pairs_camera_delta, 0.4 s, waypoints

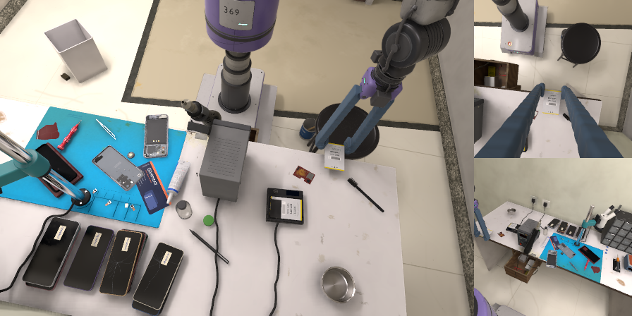R 321 -49 906, -5 43 90, 98 18 -3, 61. Camera 815, 5 -44 -90

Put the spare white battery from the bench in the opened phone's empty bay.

position x=-88 y=-27 z=-110 rotation rx=+1.3 ry=-0.8 rz=-1.8 grip=-4
